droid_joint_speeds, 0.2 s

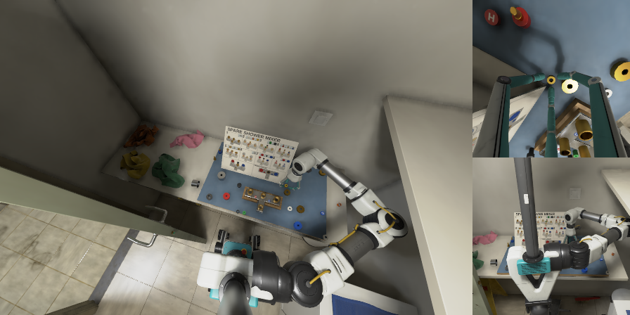R joints 91 60 -92 104 -92 87 50, 491 -255 886, 0 0 -100, -99 12 0, 31, tips 0 -22 199, 19 11 200, -19 11 200. Torso joints 322. Base. Camera 94 1 1831, 50 8 -86, 15 -99 -1

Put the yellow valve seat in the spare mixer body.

[-0.01, 0.00, 0.00, 0.00, -0.01, -0.01, 0.00, 0.82, 0.000, 0.000, 0.000, 0.000, 0.000, 0.000, 0.000, 0.000, 0.000, 0.000, 0.000, 0.000, 0.00]
